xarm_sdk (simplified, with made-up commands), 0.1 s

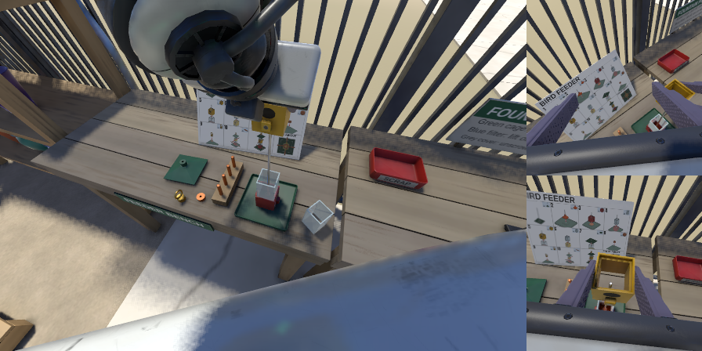R 428 -96 360, 66 -37 -66, -49 -87 0, 59. L 529 25 482, 40 -68 -62, -87 -50 -1, 128. Base. Head -12 54. Camera 142 -15 542, 58 -13 -81, -21 -98 0
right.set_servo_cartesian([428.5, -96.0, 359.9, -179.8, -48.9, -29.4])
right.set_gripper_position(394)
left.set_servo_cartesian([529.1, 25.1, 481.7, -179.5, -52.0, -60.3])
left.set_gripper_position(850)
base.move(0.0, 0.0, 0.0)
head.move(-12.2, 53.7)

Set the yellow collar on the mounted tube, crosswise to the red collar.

right.set_servo_cartesian([426.7, -94.7, 314.9, -179.5, -48.8, -29.5])
right.set_gripper_position(328)
left.set_servo_cartesian([529.4, 24.9, 481.5, -179.5, -52.1, -60.3])
